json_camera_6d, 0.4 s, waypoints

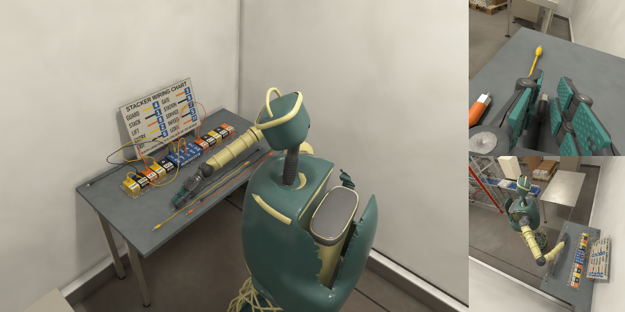R -299 242 1791, -62 72 -29, -74 -43 52, 22. Base. Camera 2212, 1 -78 -63
{"arm": {"position": [-0.299, 0.242, 1.791], "rotation": [-0.254, -0.543, -0.801, -0.739, -0.425, 0.522], "gripper": 0.022}, "base": [0.000, 0.000, 0.000]}

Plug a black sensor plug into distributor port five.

{"arm": {"position": [-0.299, 0.251, 1.798], "rotation": [-0.255, -0.543, -0.800, -0.738, -0.425, 0.524], "gripper": 0.022}, "base": [0.000, 0.000, 0.000]}
